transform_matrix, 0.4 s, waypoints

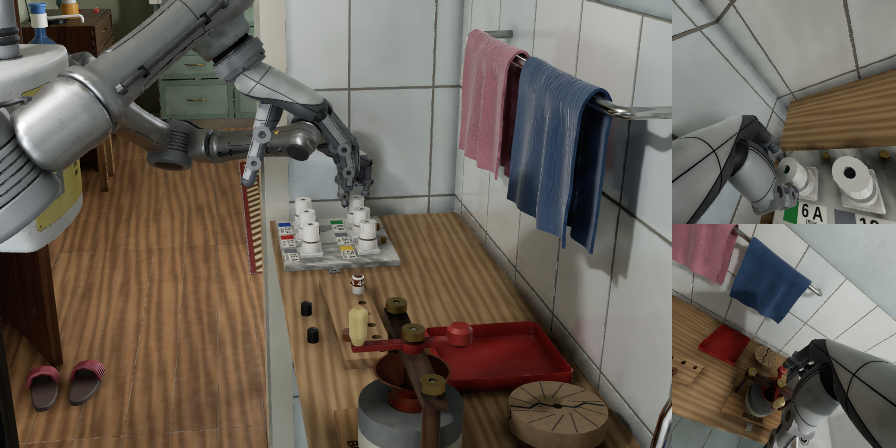R 535 -287 1170, 0 0 -100, 100 0 0, 104, tips 9 -10 133, 25 112 135, 7 113 135, -11 113 131. L 593 549 856, 0 0 -100, -73 -69 0, 21, tips 14 -23 134, 16 -73 135, 7 -47 80, -11 -44 71. Base. Camera 623 -1322 1492, -4 94 -35, 100 4 0
right matrix: 0.000 1.000 -0.001 0.535 1.000 0.000 -0.001 -0.287 -0.001 -0.001 -1.000 1.170; gripper: 0.104; thumb: 0.009 -0.010 0.133; index: 0.025 0.112 0.135; middle: 0.007 0.113 0.135; ring: -0.011 0.113 0.131
left matrix: 0.687 -0.727 0.004 0.593 -0.727 -0.687 -0.003 0.549 0.005 -0.001 -1.000 0.856; gripper: 0.021; thumb: 0.014 -0.023 0.134; index: 0.016 -0.073 0.135; middle: 0.007 -0.047 0.080; ring: -0.011 -0.044 0.071
base: 0.000 0.000 0.000

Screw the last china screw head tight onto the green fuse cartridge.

right matrix: 0.000 1.000 -0.003 0.536 1.000 0.000 0.000 -0.289 0.000 -0.003 -1.000 1.168
left matrix: 0.358 -0.934 -0.001 0.595 -0.934 -0.358 -0.001 0.547 0.000 0.001 -1.000 0.856; gripper: 0.013; thumb: 0.015 -0.030 0.133; index: 0.017 -0.065 0.134; middle: 0.007 -0.047 0.079; ring: -0.011 -0.043 0.071
base: 0.000 0.000 -0.001
